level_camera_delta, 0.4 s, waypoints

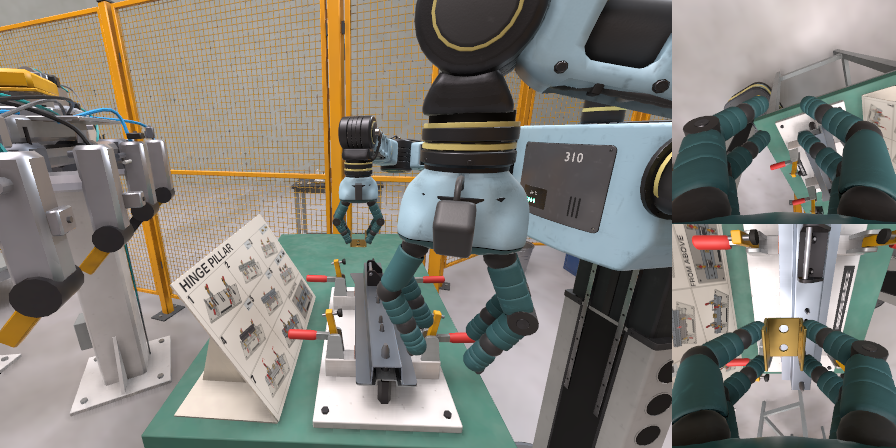R 46 226 657, 0 100 0, 100 0 -5, 29, tips 18 -22 130, 19 23 131, -19 22 131, -19 -23 130. L 88 159 216, 0 100 0, -91 0 41, 26, tips 19 22 131, 19 -21 131, -19 -21 131, -19 21 131. Base. Camera 487, -1 29 96, 100 2 0

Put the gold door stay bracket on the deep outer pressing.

R524519485500500500485t500529486i500455471m500455470r500544471 L500500499500500500501t500500500i500500500m500500500r500500500 B500500500
